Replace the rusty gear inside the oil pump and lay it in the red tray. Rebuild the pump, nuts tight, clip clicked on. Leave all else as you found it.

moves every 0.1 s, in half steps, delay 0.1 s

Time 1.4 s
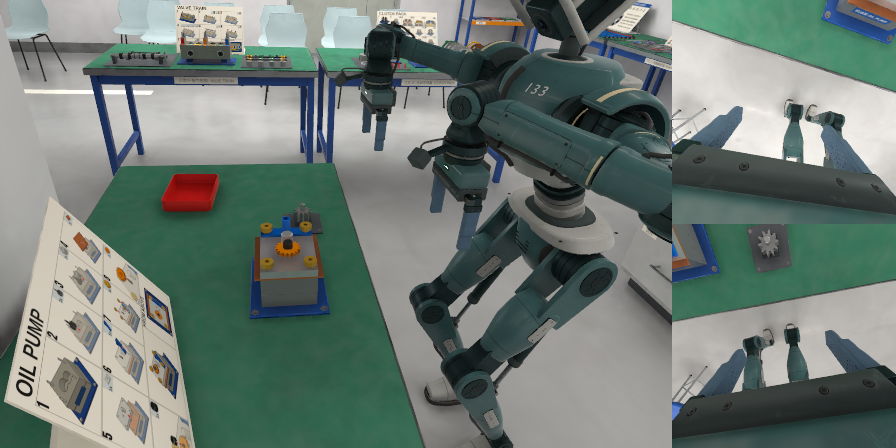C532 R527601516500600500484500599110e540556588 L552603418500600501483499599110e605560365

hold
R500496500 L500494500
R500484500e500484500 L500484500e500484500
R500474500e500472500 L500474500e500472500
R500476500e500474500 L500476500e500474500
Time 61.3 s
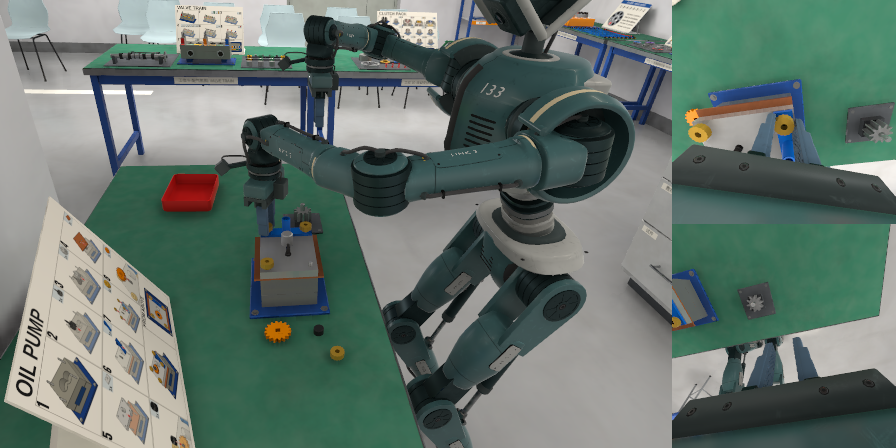C532 R494596530500600500488500599026e534557590 L469633459500600499494501600024e519575403

L498500501501390502500
L498500501501388502500
L498500501501388502500
L498498501501390502500e502504499
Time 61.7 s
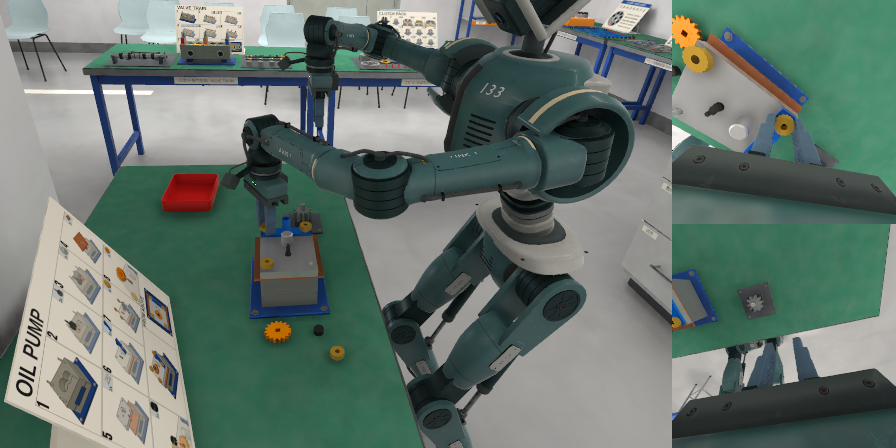C532 R494596530500600500488500599026e534557590 L469633459501600499429501571024e519576404

L498498501503388503500
L498498501503390503500
L498500501501414502500e500502500
L498500501501458502500
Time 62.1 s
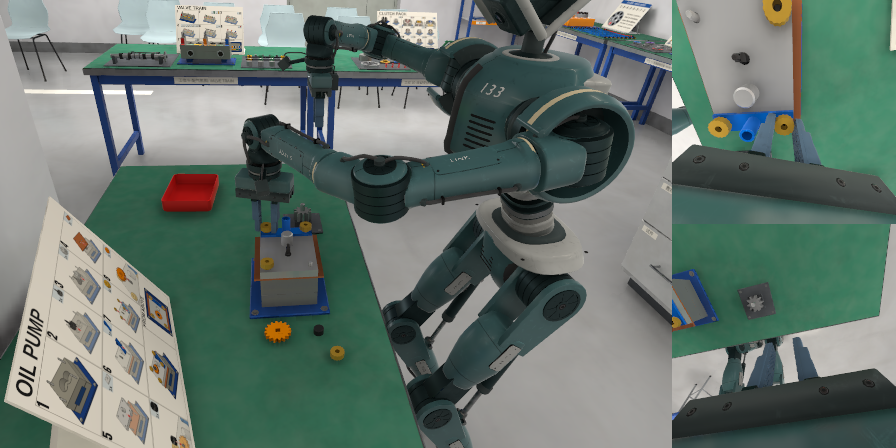C532 R494596529500600500488500599026e534557590 L469633459501600499400501502024e519577404

hold
hold
L498500501501500502510
hold
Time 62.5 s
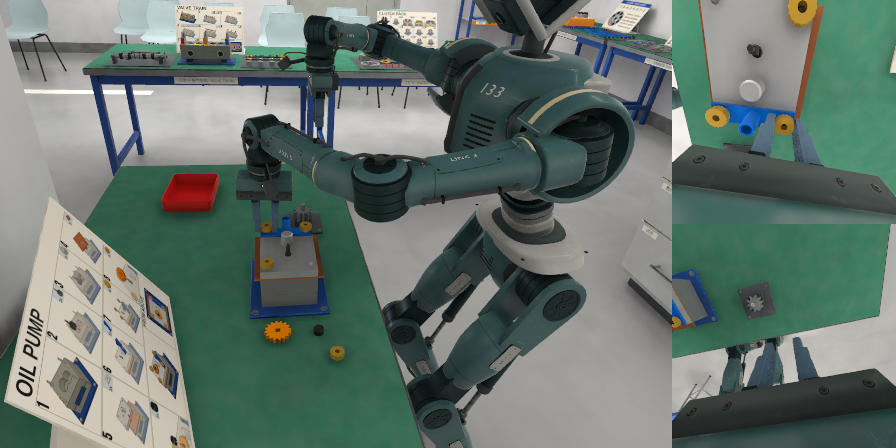C532 R494596530500600500488500599026e534557590 L469633459500600500400500497027e519577403

hold
L500500497
L500500497500508500500
L500500500500546500500
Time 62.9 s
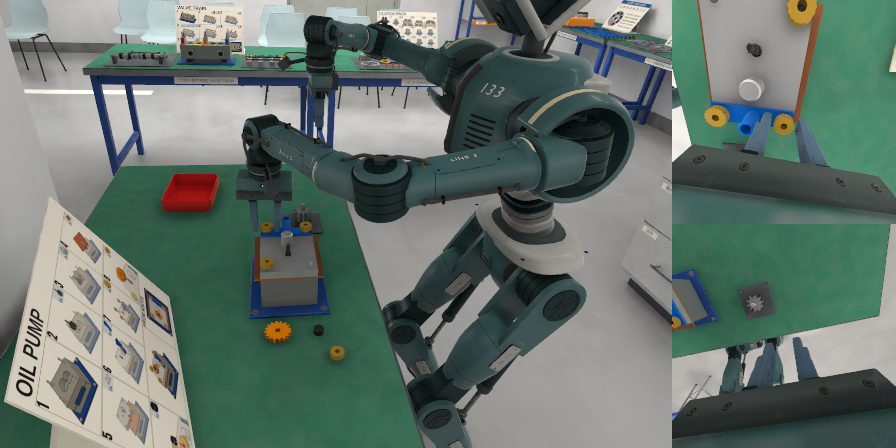C532 R494596530500600500488500599026e534557590 L468633459500600500400500499034e519577403

L500500500498588501500
L500500500498608501500
L500500500497610500500e498488501
L500500500499610498500
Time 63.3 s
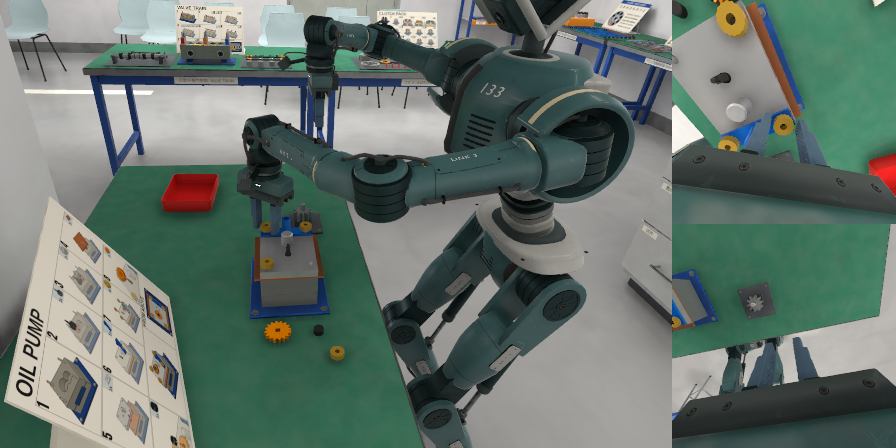C532 R494596530500600500488500599026e534557590 L468633459500600500425500566034e519576403

L500500500499610498500
L500500500500612500500
L500500500498610501500e499492498
L500500500498610501500
